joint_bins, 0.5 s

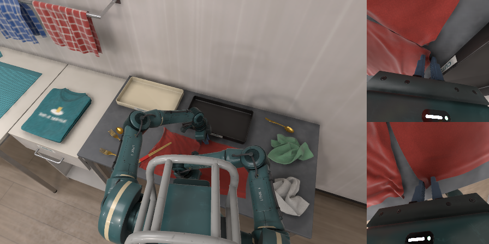R joints 89 -15 -117 87 -92 79 103, 325 80 20, 9 -26 -96, -1 -97 26, 16. L joints 90 19 -123 67 121 -49 134, 555 84 21, 1 -31 -95, 98 17 -5, 14. Torso joints 446. Base. Camera -58 -36 1122, 52 21 -83, 33 -94 -3

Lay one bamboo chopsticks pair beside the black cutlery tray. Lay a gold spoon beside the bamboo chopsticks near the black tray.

124 123 137 122 126 138 128 45 130 134 131 125 130 120 118 43 130 128 128 128
